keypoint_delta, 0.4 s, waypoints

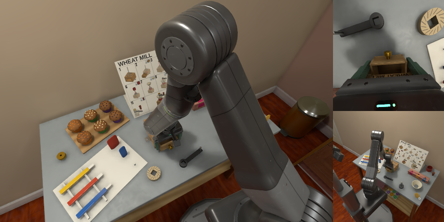R -3 723 385, 0 100 0, -89 0 -45, 102. Base. Camera 764, -1 79 62, 100 1 0

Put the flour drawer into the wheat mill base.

R508502482465500484536500520 B500500500
